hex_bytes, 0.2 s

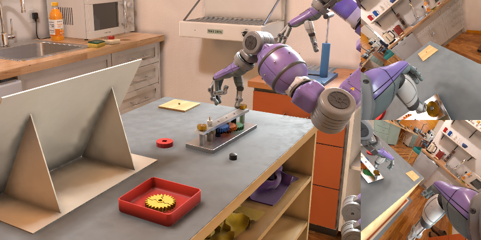R 396 274 1623, 0 100 0, -95 0 32, 96, tips 15 -12 123, 21 106 124, 4 106 125, -13 107 122. L 144 411 1445, 0 100 0, 81 0 -58, 57, tips 7 -10 124, 23 -82 125, 6 -82 125, -10 -41 66. Base. Camera 489, 0 31 95, 100 1 0

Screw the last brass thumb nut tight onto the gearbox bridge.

8008008008008008000008008008008008008008008008008008008008858197FE8008008007A181D7EB7FC800800800800800800800800800800800800
